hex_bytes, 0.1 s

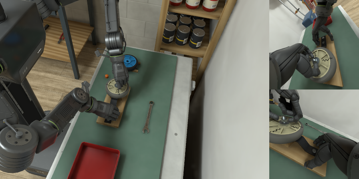R -72 838 521, 9 93 36, 98 -1 -22, 65, tips 12 0 104, 17 78 106, 3 78 105, -11 79 102, -24 80 90. L -36 787 628, 0 100 2, -30 -2 95, 11, tips 14 -23 91, 14 -56 91, 5 -36 62, -8 -34 55, -18 -33 50. Base. Camera 886, 4 79 61, 100 -5 0

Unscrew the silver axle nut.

80080080080080080031F8008008008008008008008008008008008008008008008067FE7FD7FB800A3CDC9800800800800800800800800800800800800800800800800800800
